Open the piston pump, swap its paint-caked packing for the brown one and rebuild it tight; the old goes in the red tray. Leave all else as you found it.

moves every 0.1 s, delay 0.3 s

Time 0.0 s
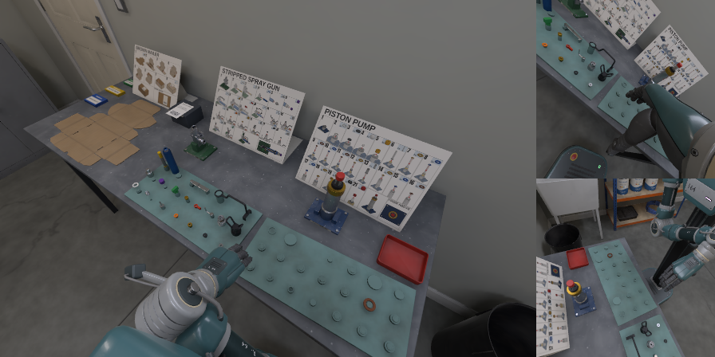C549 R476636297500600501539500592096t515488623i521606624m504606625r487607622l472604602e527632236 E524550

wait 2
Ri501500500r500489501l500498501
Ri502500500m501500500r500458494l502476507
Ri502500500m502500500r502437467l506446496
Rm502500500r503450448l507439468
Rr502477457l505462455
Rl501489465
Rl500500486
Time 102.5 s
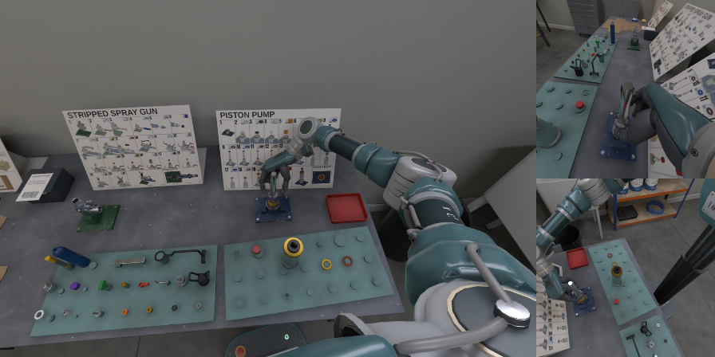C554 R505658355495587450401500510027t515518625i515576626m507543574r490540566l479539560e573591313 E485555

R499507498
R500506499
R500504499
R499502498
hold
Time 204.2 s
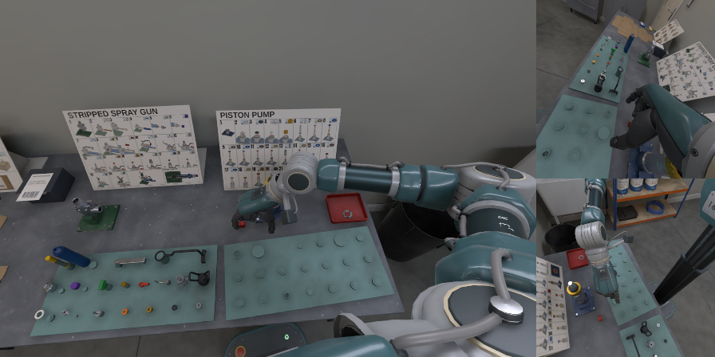C554 R492642316498598479401500510048t515503624i515588625m506543575r490540566l478539559e595583304 E485555

Rt500499500i500499500m501500500
Rt500502500i500498500
Rt500504499i500494499
Rt501517497i502482497m500500497r500500498l501500498
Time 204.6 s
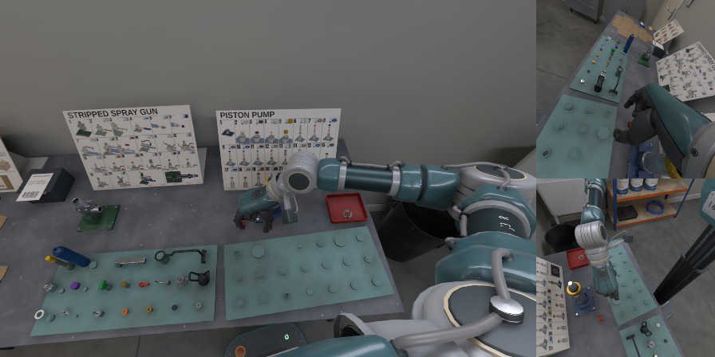C554 R492642316498598479401500510030t515516624i515577625m506543574r490540566l478539559e595583304 E485555

R498502500503500500500t500502500i500499500m499500500r500500501l501500500
R495505504508499500500t500497501i500506501r500500501
R493509506513498499500
R492512508516497499500
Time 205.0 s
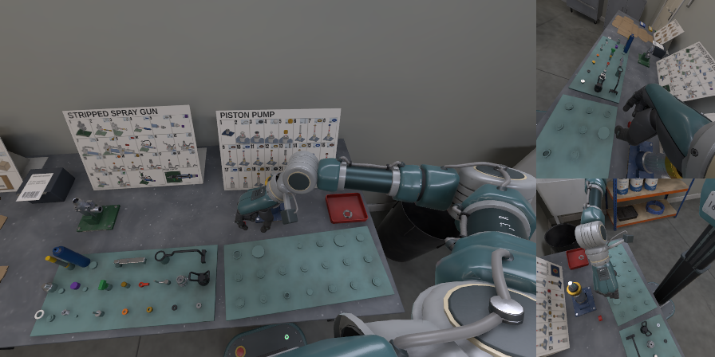C554 R492643316498598481401500510014t516525623i516565624m506543573r490540565l479539558e595583304 E485555

R491513509518497500500
R491514510518497500500
R491514510518497499500
R491514510518497499500
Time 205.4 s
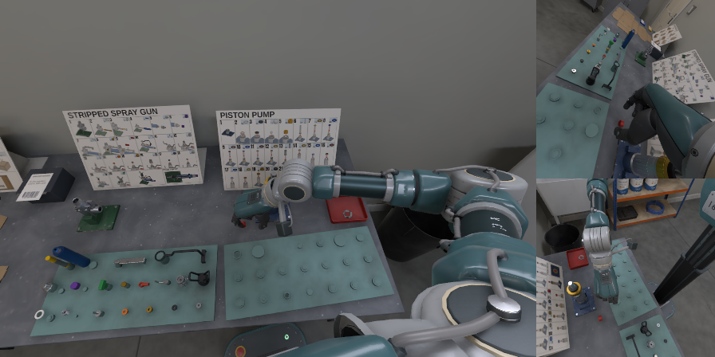C554 R489647321499600502400498507026t515519624i516575625m506543574r490540566l479539559e593586304 E485555

R492514509518497500500
R492514509518497500500
R492515510519497499500
R491515510519497499500
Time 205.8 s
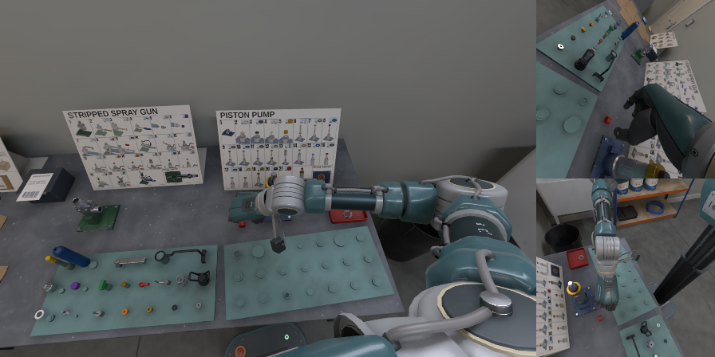C554 R485654327498596528400498502026t515518625i516575625m506543574r490540566l479539559e590593302 E485555

R491515510518497500500
R491516510518497500500
R492519509517497499500
R493524508515497499500
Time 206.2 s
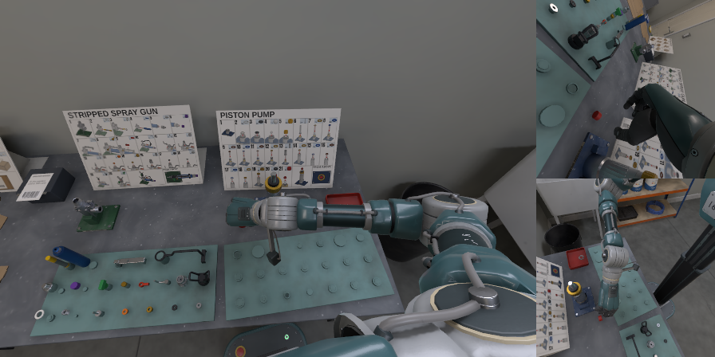C554 R482660333497585552400498497026t515518625i516575625m506543574r490540566l479539559e587601297 E485555

R495528506511498500500
R498531502506499500500
R499528499
R499523498501500500500e494508493
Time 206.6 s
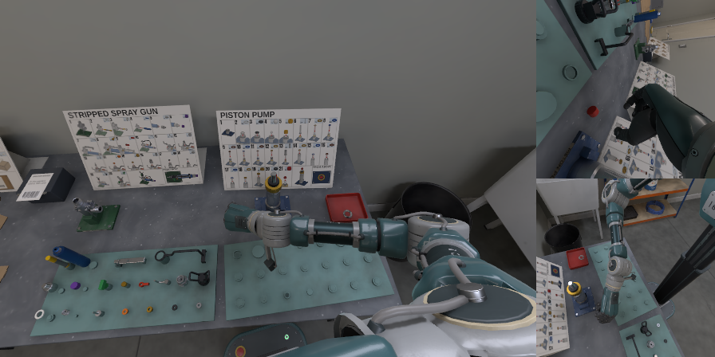C554 R479669337495572569400500493026t515518625i516575625m506543574r490540566l479539559e582610290 E485555

R499516498
R500509499
R500504499
R500502499
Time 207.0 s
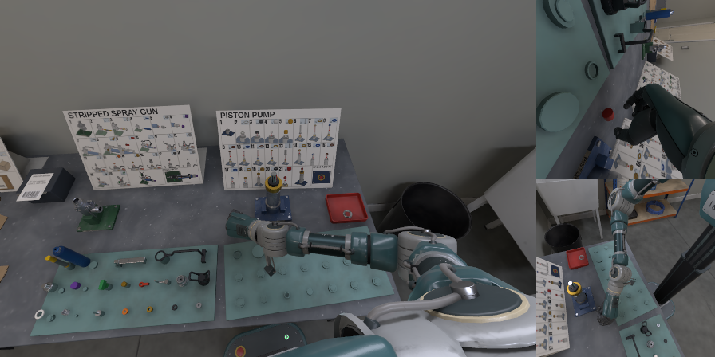C554 R479680338495571571400500493026t515518625i516575625m506543574r490540566l479539559e579614287 E485555

R499501499
hold
hold
hold
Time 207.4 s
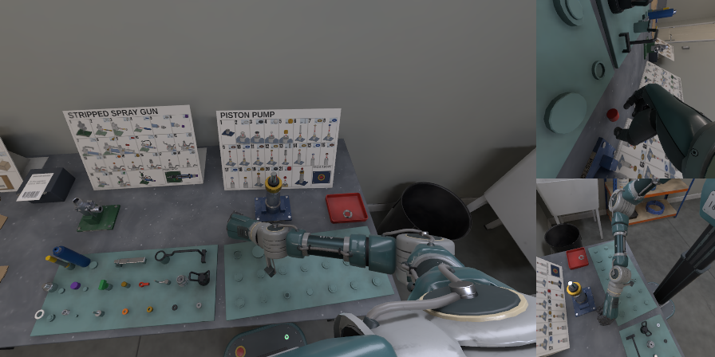C554 R479681338495571571400500493026t515518625i516575625m506543574r490540566l479539559e579615286 E485555

R499504499
R499508499
R499508499
R500506499
R500505499
R500505499
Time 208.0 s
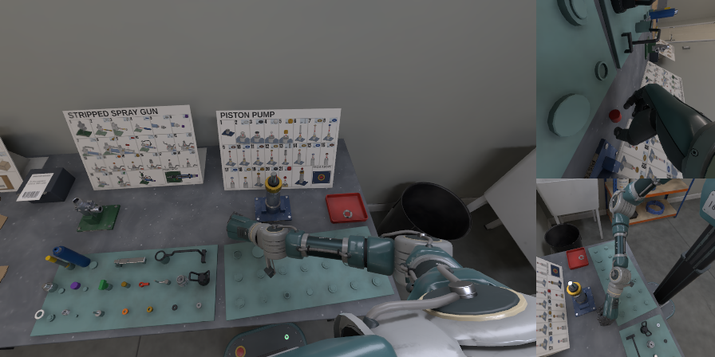C554 R478683338495571570400500493026t515518625i516575625m506543574r490540566l479539559e578616285 E485555

R500505499
R499504498
R499502499
R499501499
